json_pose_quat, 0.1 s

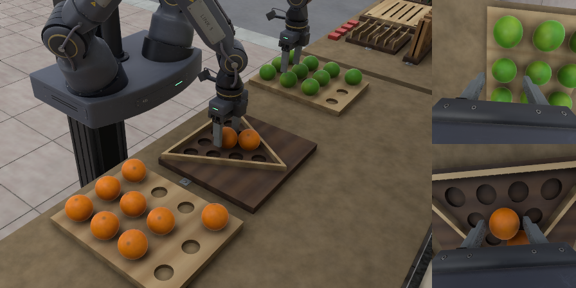R 420 -23 50, 0 0 -100, -1 100 0, 69. L 377 378 97, 0 0 -100, -1 100 0, 70. Base. Camera 952 -806 701, -48 66 -58, 79 61 3
{"right": {"position": [0.420, -0.023, 0.050], "rotation": [0.001, -0.007, 1.000, -0.002], "gripper": 0.069}, "left": {"position": [0.377, 0.378, 0.097], "rotation": [0.000, 0.005, -1.000, 0.001], "gripper": 0.070}, "base": [0.000, 0.000, 0.000]}

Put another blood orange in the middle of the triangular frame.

{"right": {"position": [0.419, -0.023, 0.051], "gripper": 0.073}, "left": {"position": [0.377, 0.379, 0.097]}}
